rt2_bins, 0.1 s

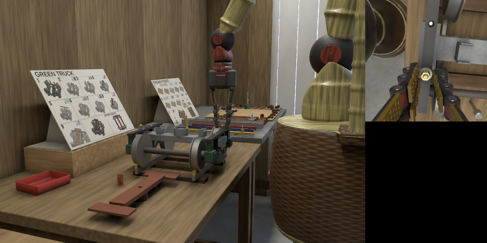R 373 -44 171, 0 0 -100, 99 14 0, 21. Base. Camera 62 1103 364, 37 -92 -16, -93 -37 -1

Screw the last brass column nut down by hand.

0 128 128 128 127 128 151 242 128 128 128
